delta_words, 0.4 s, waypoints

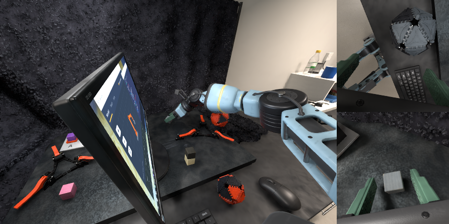R 6 377 618, -66 70 27, 39 1 92, 58. L -257 255 -12, 8 100 -3, 16 1 99, 110. Base. Head -31 29. Camera 1188, 0 48 87, 100 0 0

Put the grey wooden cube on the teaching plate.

R right 0 tipaway 0 close 37 B500500500
